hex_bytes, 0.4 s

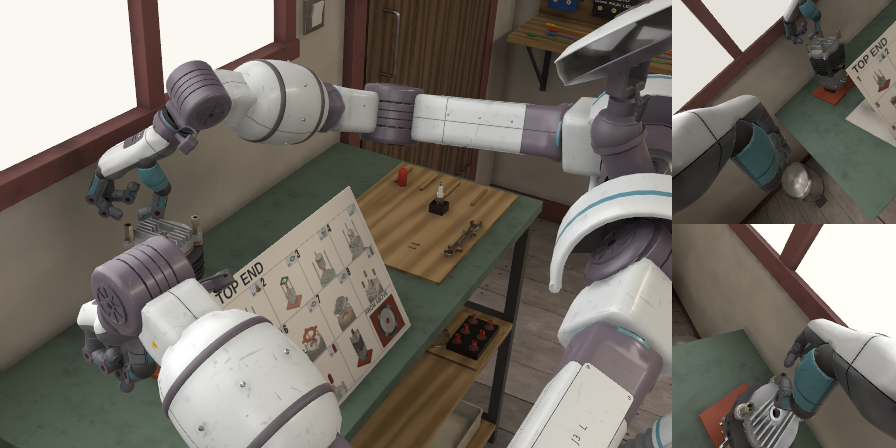R -320 756 1266, -3 100 1, -100 -3 2, 9, tips 24 37 133, 26 79 135, 8 54 92. L -246 752 853, 0 100 0, 67 0 -74, 0, tips 29 -55 100, 26 -61 154, 8 -55 93. Base. Camera 1038, 2 51 86, 100 -3 0

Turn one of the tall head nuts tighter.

9385B96A77F9840539ECA800800800800800800800800800800800800800800800FFF800800800800800800800800800800800800
